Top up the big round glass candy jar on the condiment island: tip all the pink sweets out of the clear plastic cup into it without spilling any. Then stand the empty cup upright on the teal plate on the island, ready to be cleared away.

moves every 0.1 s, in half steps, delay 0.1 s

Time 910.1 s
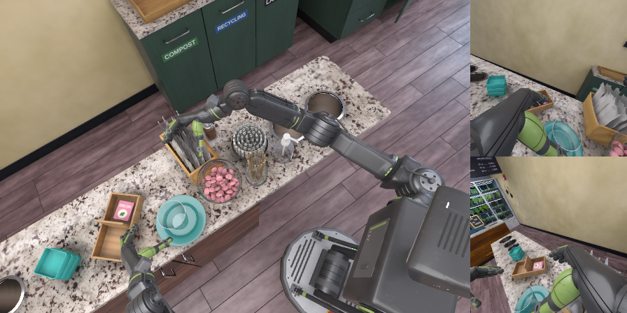C566 R443678336464560429411500545096t515488623i521606624m504606626r488607622l472604602e549689352 L419700276522568570596499471096t515512623i521398625m504394625r488393622l472399604e486701190

hold
hold
L504498500
hold
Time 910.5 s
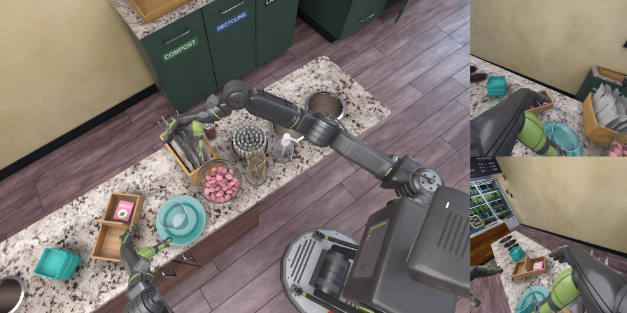C566 R443678336464560429411500545096t515488623i521606624m504606626r488607622l472604602e549689352 L419700276522568570596499471096t515512623i521398625m504394625r488393622l472398604e486700190

hold
hold
hold
hold
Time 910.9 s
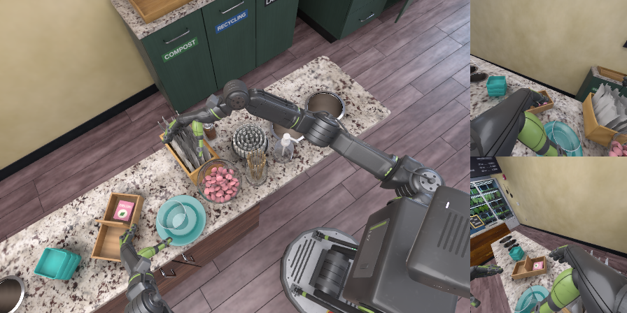C566 R443678336464560429411500545096t515488623i521606624m504606626r488607622l472604602e549689352 L419700276522568570596499471096t515512623i521398625m504394625r488393622l472398604e486700190

hold
hold
hold
hold
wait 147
done
